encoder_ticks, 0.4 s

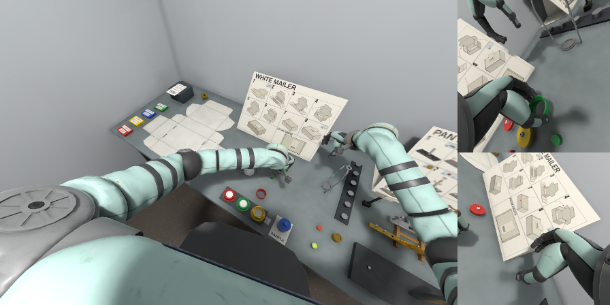R joints 37 41 -26 88 64 -77 35, 570 -245 141, 0 0 -100, 96 29 0, 53, tips 13 6 105, 18 72 105, 3 71 105. L joints 53 8 -64 69 43 -62 55, 484 -103 44, 0 -1 -100, -81 58 0, 36, tips 13 -14 104, 17 -62 105, 3 -62 105. Torso joints 317. Base. Head 17 52. Camera 95 20 656, 55 18 -82, 29 -96 -2
2470,2511,1751,3051,2778,1173,2451,53,13,6,105,18,72,105,3,71,105,2653,2137,1317,2835,2535,1343,2677,36,13,-14,104,17,-62,105,3,-62,105,317,0,0,2048,2243,2635

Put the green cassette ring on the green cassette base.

2470,2511,1751,3050,2778,1174,2450,53,13,7,105,18,71,105,3,72,105,2597,2291,1311,3137,2599,1233,2723,21,14,-36,99,17,-48,102,3,-55,103,317,0,0,2048,2243,2635
